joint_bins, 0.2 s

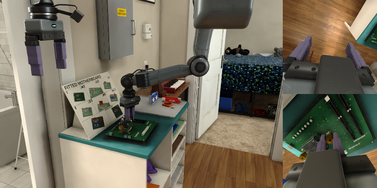R joints -1 -2 -16 83 18 -83 31, 405 -153 847, -1 0 -100, -55 -83 1, 20. L joints 127 63 -133 105 -77 13 128, 450 419 1219, 0 0 -100, 0 -100 0, 94. Torso joints 629. Base. Camera 65 946 1321, 23 -93 -28, -97 -24 0

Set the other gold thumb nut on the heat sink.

130 121 126 124 173 132 174 41 128 128 128 128 128 128 128 255 128 128 128 128
